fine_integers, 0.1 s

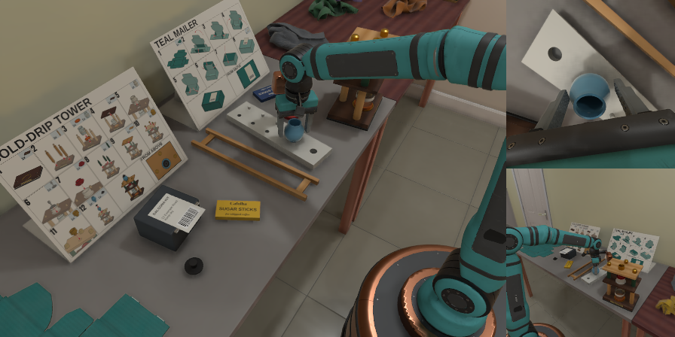R 651 -51 62, -1 0 -100, 64 77 0, 72. Camera 209 736 821, 42 -55 -72, -80 -60 0
65075,-5070,6156,-10667,-29504,58,7186

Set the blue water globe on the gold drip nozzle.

65051,-5108,5985,-10668,-29503,34,7239
